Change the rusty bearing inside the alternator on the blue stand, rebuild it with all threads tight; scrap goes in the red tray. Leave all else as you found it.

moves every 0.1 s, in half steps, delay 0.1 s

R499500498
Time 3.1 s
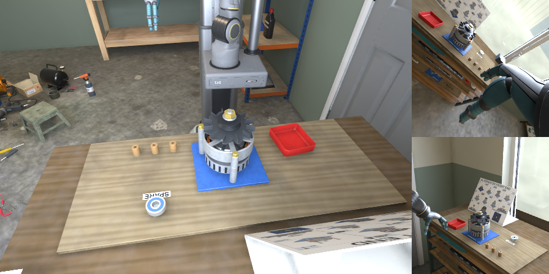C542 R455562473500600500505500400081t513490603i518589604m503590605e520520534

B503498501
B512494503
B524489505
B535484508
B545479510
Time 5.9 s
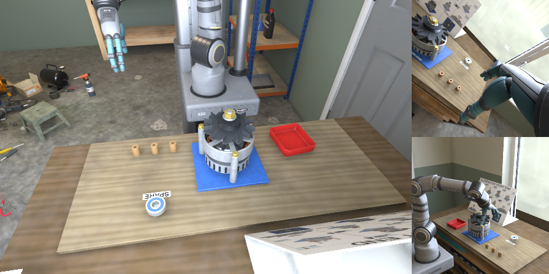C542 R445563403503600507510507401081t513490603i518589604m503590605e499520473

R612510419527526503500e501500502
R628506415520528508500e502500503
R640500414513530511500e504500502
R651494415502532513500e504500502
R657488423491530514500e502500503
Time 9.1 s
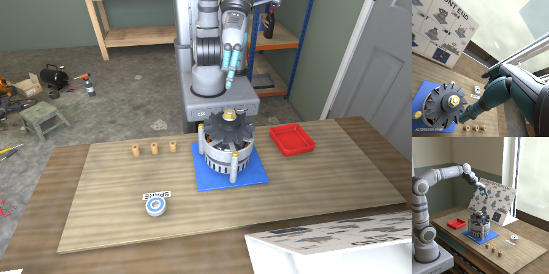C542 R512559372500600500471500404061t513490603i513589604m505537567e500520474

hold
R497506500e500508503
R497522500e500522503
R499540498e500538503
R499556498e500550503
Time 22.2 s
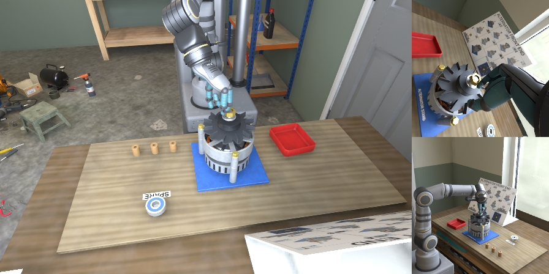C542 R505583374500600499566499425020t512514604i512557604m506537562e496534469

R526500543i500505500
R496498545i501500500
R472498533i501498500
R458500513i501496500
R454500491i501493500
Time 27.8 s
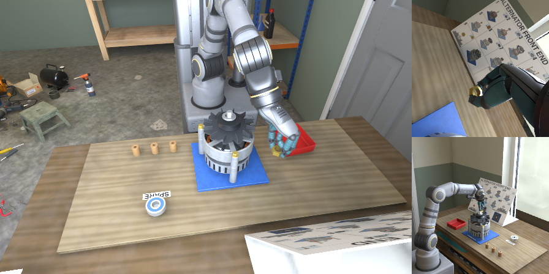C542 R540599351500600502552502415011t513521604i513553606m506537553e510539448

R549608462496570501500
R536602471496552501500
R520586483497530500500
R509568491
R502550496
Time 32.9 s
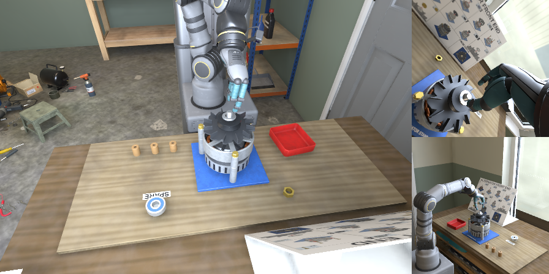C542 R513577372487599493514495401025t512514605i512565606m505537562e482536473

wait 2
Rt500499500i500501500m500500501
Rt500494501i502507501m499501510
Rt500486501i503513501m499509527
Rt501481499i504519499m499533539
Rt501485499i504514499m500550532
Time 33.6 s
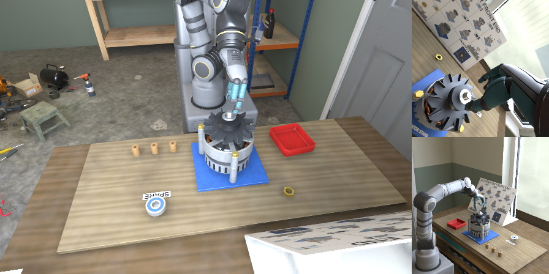C542 R512577372487599494514496401040t512505606i515575607m504539581e482536473

Rt500488497i504510498m501544516
Rt500493498i504505499m501525503
Ri502503499m501510499
hold
hold
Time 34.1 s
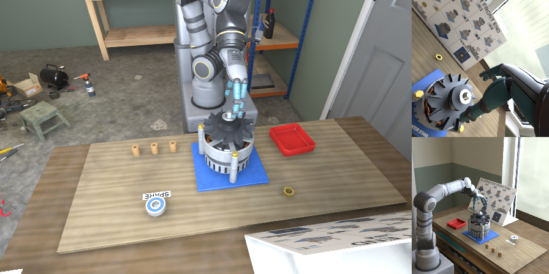C542 R512577372487599494514496401081t513490603i520588605m505589605e482536473

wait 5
R500498500
R498496501
R497492502e509498509
R498488504498500501500e516496515
R496486505497500500500e527494520
R499486506497500500500e531494522
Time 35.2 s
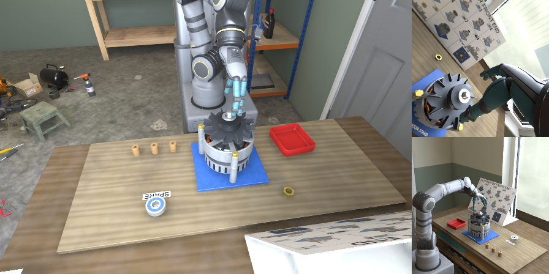C542 R512576373487599493514495401081t513490603i520589604m505590605e483536474

R499488506e538494522
R500492503498500501500e541496520
R500496500e545496514
R500504497e543496508
R501510494503500500500e541496502
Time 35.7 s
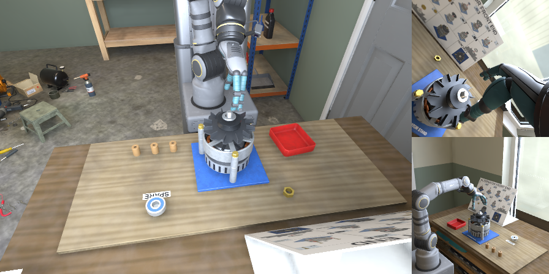C542 R512574374487599492514494401081t513490603i520589604m505590605e490535478

R501514492e538496497
R499514491e533498494
R497514490502500499500e525498494
R497510492502500499500e518500494
R498508494
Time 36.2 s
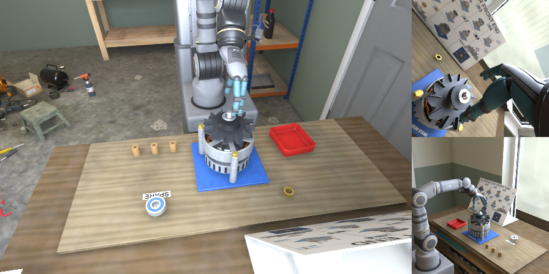C542 R512576372487599493514495401081t513490603i520589604m505590605e498534478

R499504496502500499500
R499502498
hold
hold
hold
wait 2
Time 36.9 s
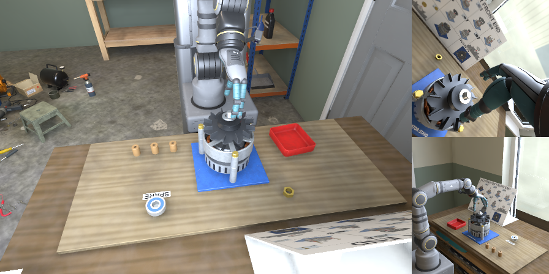C542 R512577372487599494514496401081t513490603i520589604m505590605e499534478

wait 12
R500520500t500509501i500495501m500494500
R500540500
R500558500i500495500m500494500
R500562500i501499499m500494500
R500554500i501502498
R499542498i501503498
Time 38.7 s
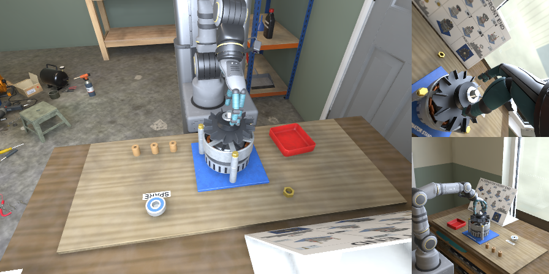C542 R512584372487599494514496401070t513499604i519580607m505583605e499534478

R499526498i500503498
Ri500503498
Ri500500499
Ri500500498
hold
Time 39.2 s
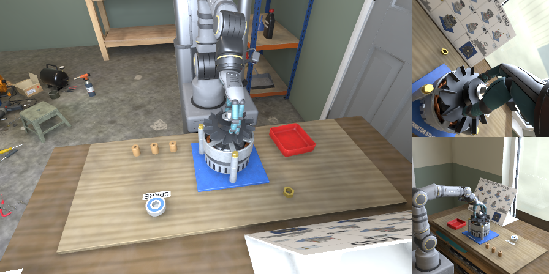C542 R512590372487599494514496401068t513499604i520578607m505580605e499534477

Ri500502496
hold
hold
Rt500507500i500493500m500495500
Ri500489501
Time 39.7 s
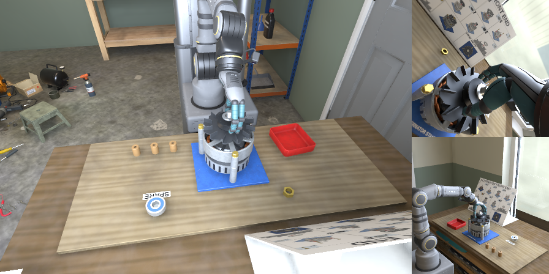C542 R512590372487599494514496401069t513499604i520580604m505580605e499534477

Rt500507500m500495500
Rt500507500i500492501m500495500
Rt500506500i500494501m500495500
Rt500501500i500495500m500495500
Ri500500501m500495500
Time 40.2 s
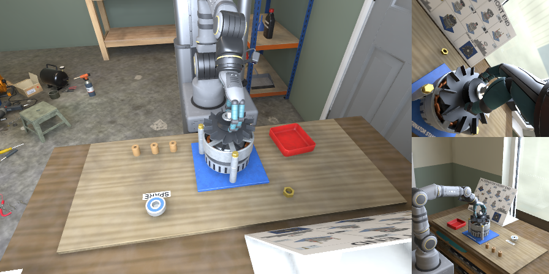C542 R512590372487599494514496401050t513507604i520568605m505572605e499534477

Ri500501500m500495500
Rt500502500i500499500m501500500
Rt500510500i500495500m500498500
Rt500518499i499492499m500494499
Rt501522498i499490499m499491498
R499494498
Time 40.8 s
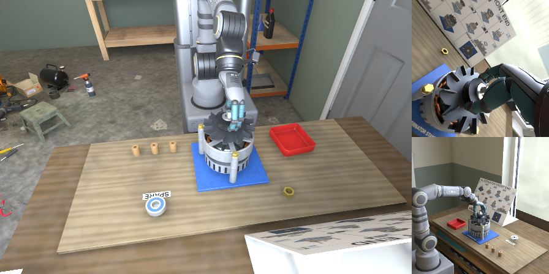C542 R512590372487599494514496401047t513508604i520567605m505569605e499534477

R499482498t501521497i499489499m500490498
R499464498t501520497
R499444498
R498430497
R495422496
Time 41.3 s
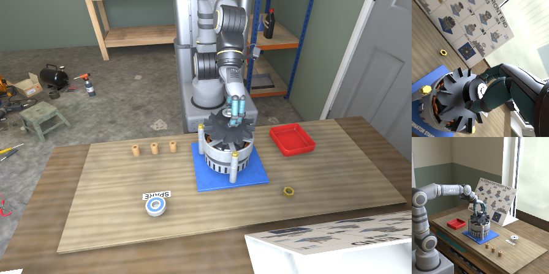C542 R512586372487599494514496401044t513510604i520566606m505567605e499534478

R481430494
R456452490
R427486484
R402520477
R387546473
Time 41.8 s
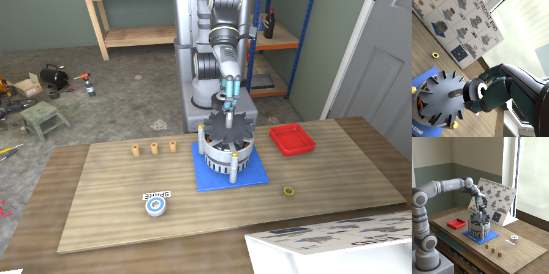C542 R507575371487599494514496401044t513510604i520566606m505567605e498534477

R384566473
R391582475
R403598479
R418612483
R432622485
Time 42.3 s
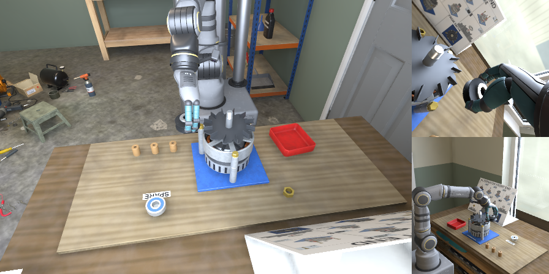C542 R485588366488599494514496401044t513510604i520566606m505567605e497534471

R445626488
R457624492
R469612495
R483590497
R492566499
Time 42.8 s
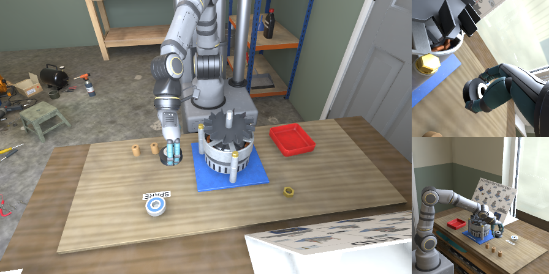C542 R474613363487599494514496401044t513510604i520566606m505567605e497535459

R497546500
R500530500
hold
R500504500
hold
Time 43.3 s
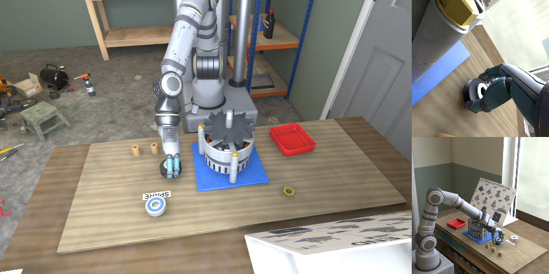C542 R473623363487599494514496401044t513510604i520566606m505567605e496536454

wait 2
R500502500t500510499i499495499m500495499
Rt500499500i500499500m500499500
Ri500501500m500501500
Rt500499500i500502500m500502500
Rt500499500i500502500m500502500
Rt500498500i500502500m500502500
Rt500491500i500511500m500508500
Rt500488500i499514499m500510500
Rt500492500i499510500m500508500
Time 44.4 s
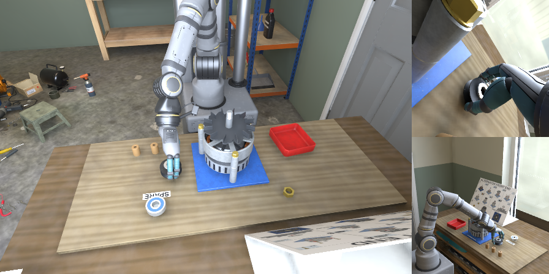C542 R473623363487599494514496401054t513505604i520571606m505572605e496536454

Rt500498500i500503500m500503500
Rt500502500i500499500
hold
R499498498i500499500
hold
R500486500
R500470500
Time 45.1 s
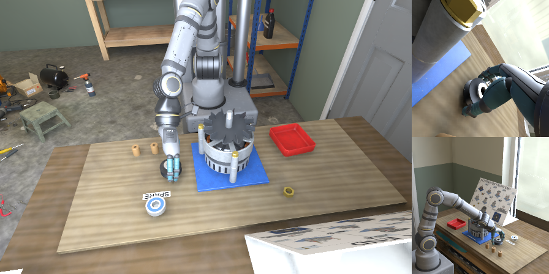C542 R473623363487599494514496401068t513499605i520580605m505580605e496536454

R500454500
R499448498
R499458498
R499474498
hold
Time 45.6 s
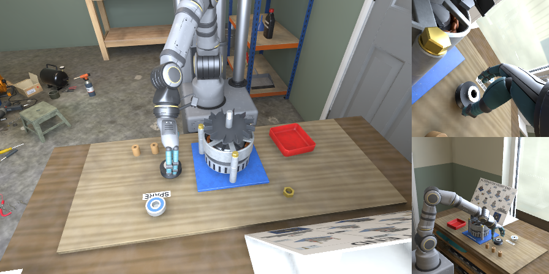C542 R473616363487599494514496401068t513499605i520580605m505579605e496535458

R500496500
hold
hold
R500480500t500503500i500498500m500498500
R503456500t500508500i500492500m500492500
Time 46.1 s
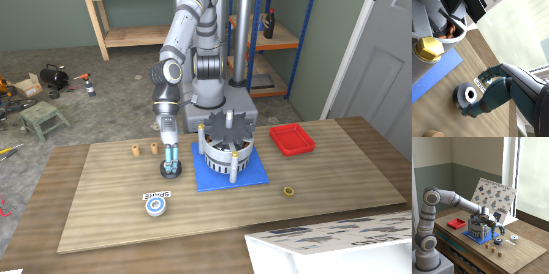C542 R473614363487599494514496401068t513499605i520580605m505579605e496535458

R511424502502500499500t500512500i500488500m500488500
R520402503502500496500t500512500i500489500m500488500
R528386504504500495500t500511500i500489500m500488500
R537382507503500493500t500510500i500488500m500488500
R555390512504500492500t499510500i500488500m500488500
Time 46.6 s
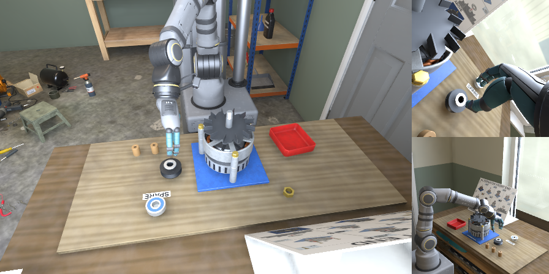C542 R476600364489599495514496401041t513513605i520566606m505565606e497534464

R572404514505500489500t499510500i500494500m500494500
R585420518506500488500t500503500i500495500m500496500
R587434518508500487500t500504500
R578452515506500488500t501504499i500496499m500496499
R563468511505500489500t500502500i500499500m500499500
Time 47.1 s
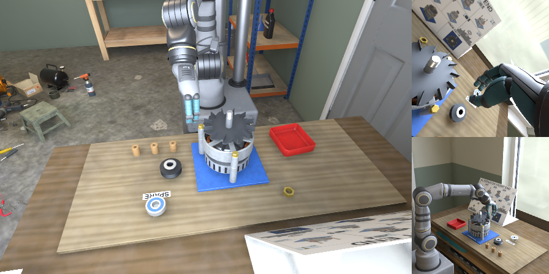C542 R490581367495600498514499401019t513523605i520554606m505555606e497534471

R537484507t500501500
R518494504502500496500m500501500
hold
R502500499
hold
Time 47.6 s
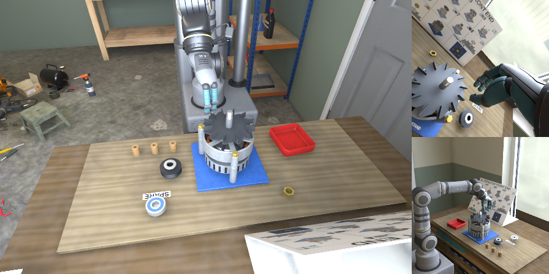C542 R498577369500600500514500401016t513525605i520553606m505553605e497534473

hold
R499516498
R499534498
R500554500
R500562500
R500560500
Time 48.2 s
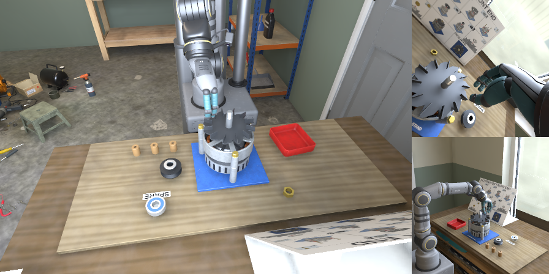C542 R499581369500600500514500401016t513525605i520553606m505554605e497534472

R499552498
R499542498
R500532500
R500520500
hold
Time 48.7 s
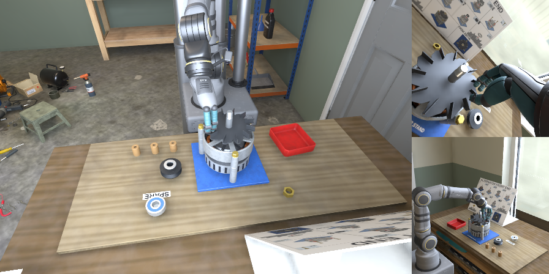C542 R499591369500600500514500401016t513525605i520553606m505554605e497534472

R499504498
hold
hold
hold
Rt500506500i500494500m500495500
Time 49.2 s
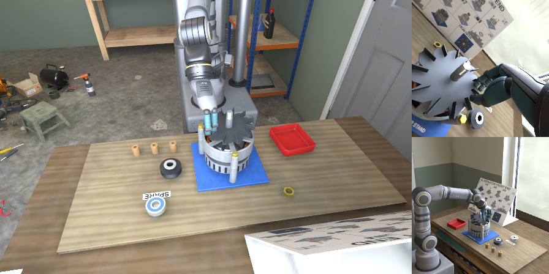C542 R499593369500600500514500401016t513525605i520553606m505554605e497534472

hold
Rt500506500i500493500m500495500
Rt500505500i500493500m500495500
Rt500505500i500494500m500495500
Rt500505500i500495499m500495500
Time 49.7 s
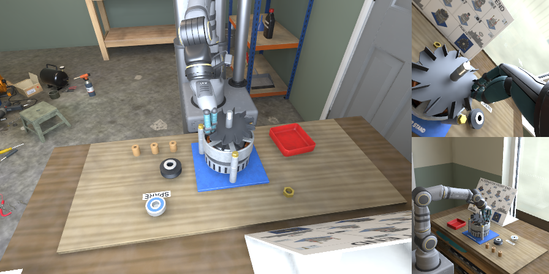C542 R499593369500600500514500401002t513532605i520546606m505547605e497534472

Rt501509497i498493498m500496498
Rt503528485i495484492m499488492
Rt507541469i492476486m498481486
Rt508543464i492474484m499479485
Rt509543464i491474484m500479485
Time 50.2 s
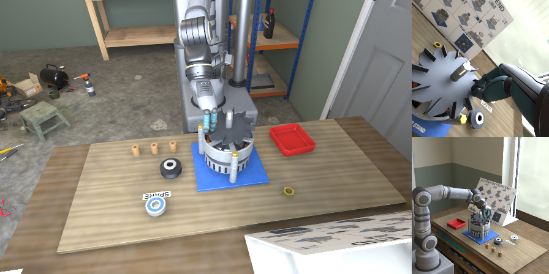C542 R499593369500600500514500401000t513536604i520543606m503543604e497534472

Rt508542465
hold
Ri491473483
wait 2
R497500500498500487500
R496498501494500475500
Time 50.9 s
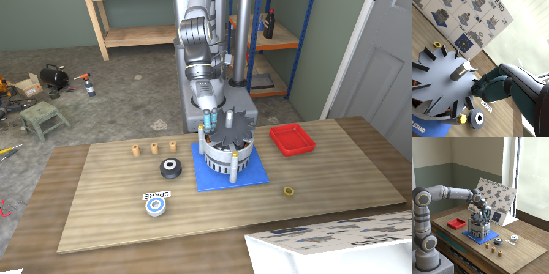C542 R499593369500600500514500401000t513536603i520543606m505544604e497534472

R496498501491500464500
R496496501490500463500
R496486501492500471500
R497470500
R497450500
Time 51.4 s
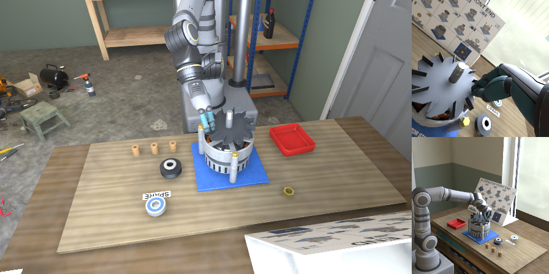C542 R499592369520598495513493401000t513536603i520543606m505543604e496534473

R499436498
R499424498
R502422499502502499500
R516428495502504499500
R539442492502506499500
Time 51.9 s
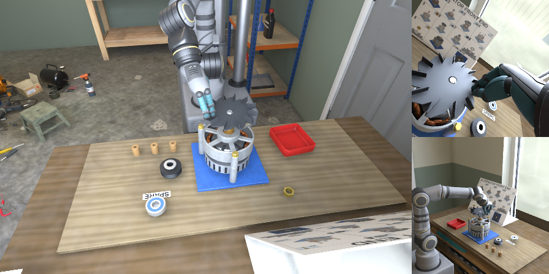C542 R499580369522597494513491401000t513536603i520543606m505543604e496534474

R571470486500510500500
R596498480500514500500
R614526477500516500500
R623546475499516498500
R624564477499516498500
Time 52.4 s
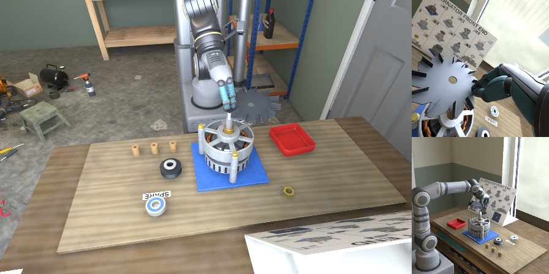C542 R512575366521597493505492400000t513536603i520543606m505543604e497534474

R620576478499516498500
R615584478499516498500
R612586478499516498500
R612588478499516498500
R614588480499516498500t507541467i491472482m498480486
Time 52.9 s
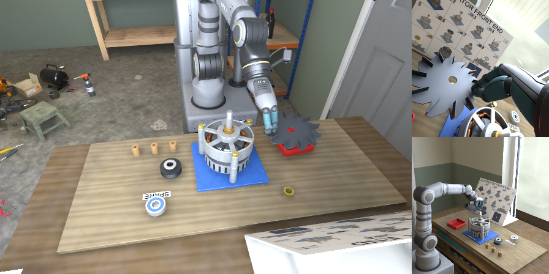C542 R536590362520597491494492401000t513536603i520543606m505543604e501534466

R612588478499516498500
R606588480498514497500
R586594482498512497500
R561596488
R531588492499506498500
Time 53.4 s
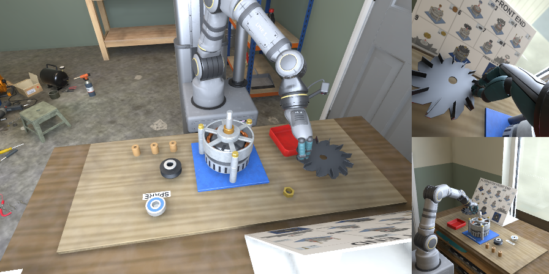C542 R558609358520597489484492402000t513536603i520543606m505543604e509538450

R512572496
R502552499
R500538500
R497522500
hold
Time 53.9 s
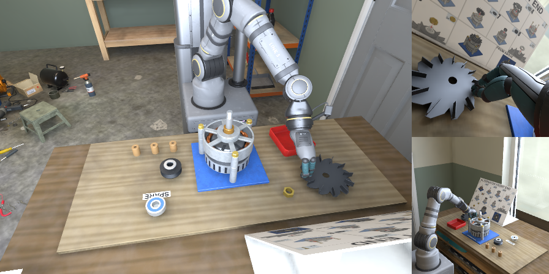C542 R563623357520597488482491402000t513536603i520543606m505543604e515542444

hold
hold
R497500500t505534478i493478488m499484490
Rt501513495i498492497m500494497
Rt500499500i500501500m500501500
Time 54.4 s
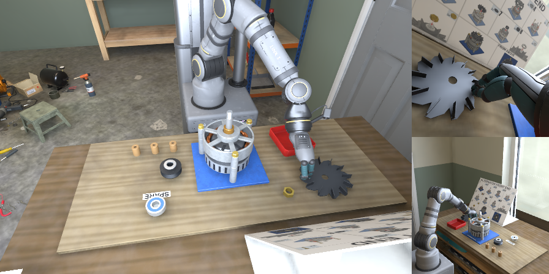C542 R563624357520597488482491402000t513536604i520543606m505544604e516542444

Rt500499500i500501500m500501500
Rt500499500i499502500m500502500
Rt500498500i499502500m500502500
R499502498t499495500i500507500m500506500
Rt499490500i500509499m500508500
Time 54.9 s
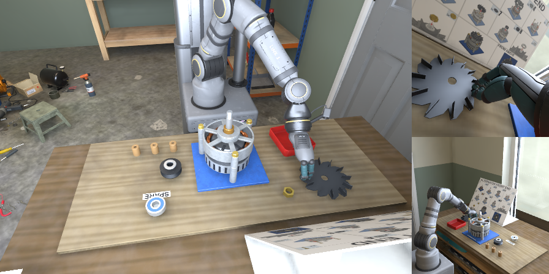C542 R562624357520597488482491402000t513534604i520546606m505546605e516542444

Rt499489500i500507499
Rt499489501m500503501
Rt499490501i500501500
hold
Rt499493501i500499500
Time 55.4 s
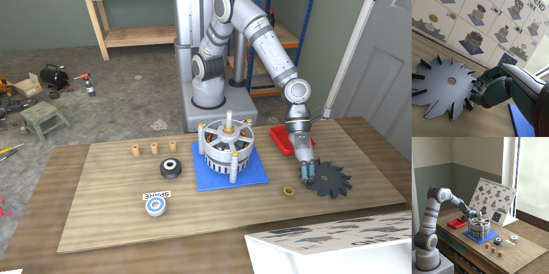C542 R562624357520597488481491402016t513526603i520554605m505554605e516542444

R500500500
R500496500t499495502
R500476500
R498452501
R488422504501498502500t500501500
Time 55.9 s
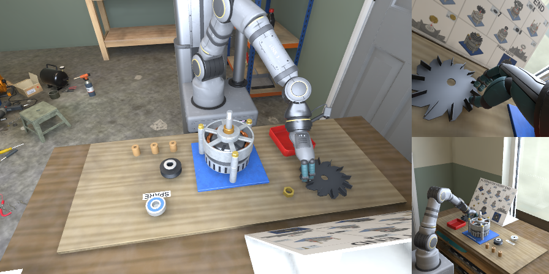C542 R562623357520597488481491402021t512520605i520553605m505554605e515542444

R474406509502496503500t500505499
R449400515502490506500
R426402521504486509500t500504500
R408406527504484512500
R401406530505482514500
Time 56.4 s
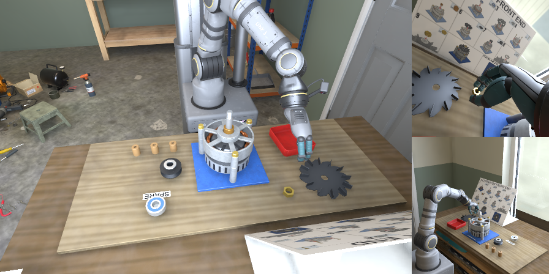C542 R554604359517598490487492401017t512524605i520553605m505554605e508537452

R396408531505482514500
R395408532507482513500
R392412531507480513500
R393416533508480514500
R389430534508478514500
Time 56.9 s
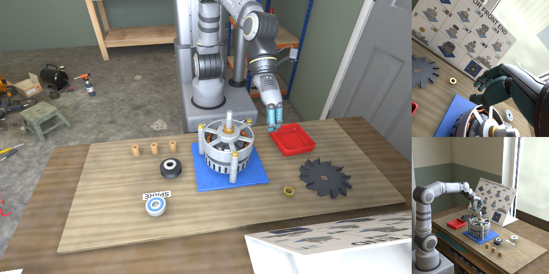C542 R533586366509599494500494400016t512525605i520553605m505554605e501534467

R390446533508480514500
R402466529507482513500
R422480522507486510500
R451492514
hold
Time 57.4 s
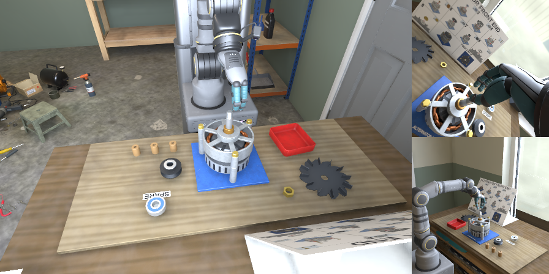C542 R513577372501600499513499401016t512525605i520553605m505554605e498534475

R491500501501498502500
hold
R499500498
hold
R499510498t500495500i500505500m500505500
R499530498t500490500i500511500m500510500
